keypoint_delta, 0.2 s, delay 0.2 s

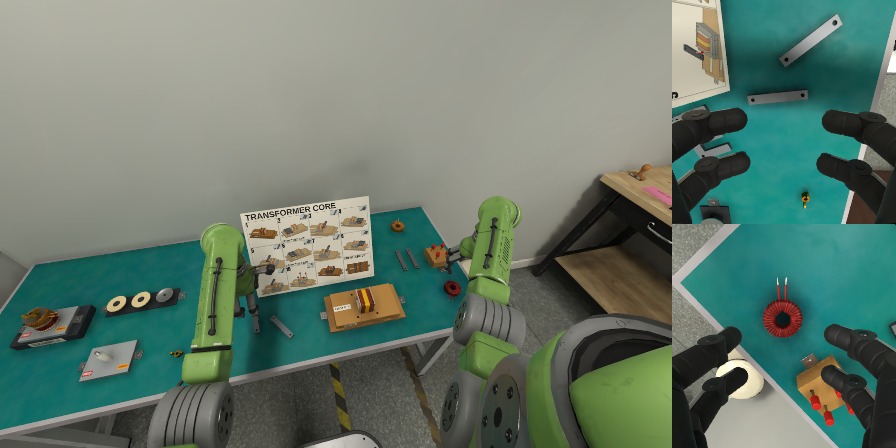R 408 701 470, -1 100 0, -92 -1 40, 62, tips 18 -39 147, 18 39 147, -18 39 147, -18 -39 146. L -244 679 358, 0 100 0, 21 0 -98, 50, tips 18 33 132, 18 -33 132, -18 -33 132, -18 33 132. Base. Head -12 46. Camera 828, 0 72 69, 100 0 0

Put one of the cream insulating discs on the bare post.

R500550498505501497497501501t500500500i500500500m500500500r500500500 L500500501501500495500500504t500500500i500500500m500500500r500500500 B500500500
